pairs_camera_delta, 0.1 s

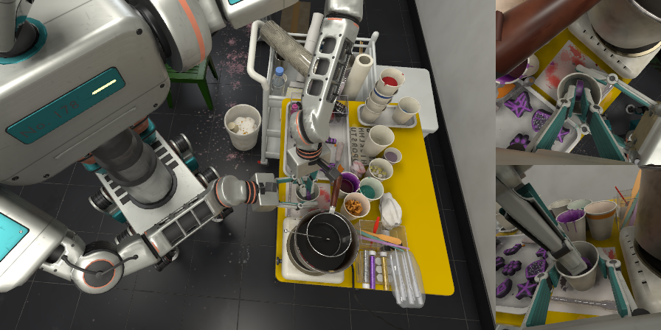R 182 84 869, 93 4 37, 13 90 -42, 61. L 176 73 859, 13 62 78, -92 38 -14, 12. Camera 871, -3 -42 -91

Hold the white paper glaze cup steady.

R: position x=+0 y=+0 z=+0 grip=-1 | L: position x=+0 y=+0 z=+0 grip=+13
